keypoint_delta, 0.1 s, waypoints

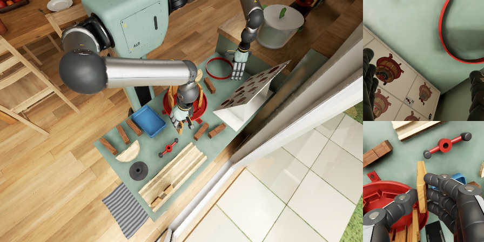R 7 711 355, -10 99 0, -89 -9 -44, 7, tips 0 -15 145, 23 10 147, 0 10 146, -23 10 147. L 351 777 764, 1 100 0, 6 0 100, 126, tips 0 76 145, 23 -74 147, 0 -74 147, -23 -74 147. Base. Camera 912, 2 89 45, 100 -2 0

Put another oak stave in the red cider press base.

R502490561486499501505500496t500508497i500496498m500497499r500496498 L500500500501500499498498499 B501500500
